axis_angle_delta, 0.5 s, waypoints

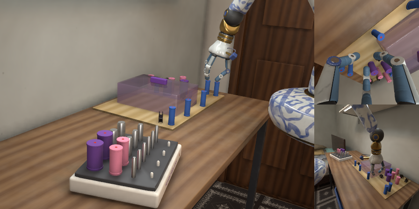R 514 -174 118, 22 10 -97, 89 38 24, 38, tips 0 -27 147, 24 14 147, -24 13 146. Base. Camera 36 1164 445, 45 -84 -31, -87 -49 6

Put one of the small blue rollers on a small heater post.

position: 0.9 -10.7 -2.4; rotation: 0.27 0.15 -0.95 10.4; gripper: 3.8; thumb: 0.0 0.0 0.0; index: 0.0 0.0 0.0; middle: 0.0 0.0 0.0
base: 0.0 0.0 0.0
